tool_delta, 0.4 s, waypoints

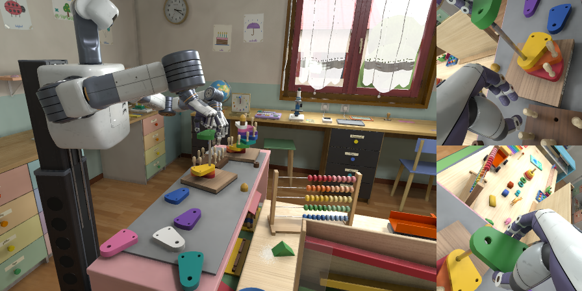R -38 291 1010, 2 100 -3, 97 -2 -23, 53, tips 15 13 124, 24 79 125, 6 82 125, -10 43 56, -22 42 51. L -10 377 1179, 0 100 0, -22 0 97, 21, tips 15 -28 124, 24 -65 126, 6 -65 125, -10 -40 66, -21 -39 59. Base. Camera 1322, 0 32 95, 100 -1 0

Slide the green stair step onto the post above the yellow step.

R501500522500500499485t502520497i499490499m500489498r500500500l500500500 L499496526500500500501t500501501i500500500m500500500r500500500l500500500 B500500500
